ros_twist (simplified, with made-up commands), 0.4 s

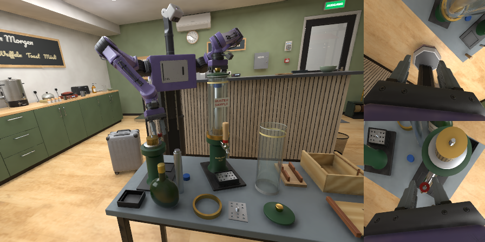R 537 -220 212, 41 8 -91, 17 -99 -1, 36. L 485 135 421, 0 -1 -100, 0 -100 1, 60. Base. Camera 1296 -340 498, -91 29 -29, 32 95 -7

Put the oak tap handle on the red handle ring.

right_twist: {linear: {x: -0.073, y: -0.019, z: 0.042}, angular: {x: -0.05, y: 0.17, z: 0.35}}
right_gripper: {position: 0.052}
left_twist: {linear: {x: 0.000, y: 0.000, z: 0.000}, angular: {x: 0.00, y: 0.00, z: 0.00}}
left_gripper: {position: 0.060}
cmd_vel: {linear: {x: 0.000, y: 0.000}, angular: {z: 0.000}}
